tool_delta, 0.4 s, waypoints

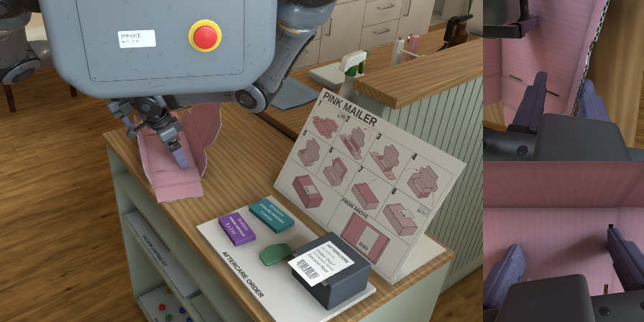R -185 783 1185, 28 95 14, 43 0 -90, 94. L -301 732 1258, 35 93 10, -89 37 -26, 37. Base. Camera 801, 0 56 83, 100 -1 0

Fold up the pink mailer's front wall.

R497503510500500499501 L481465522501499500499 B500500500
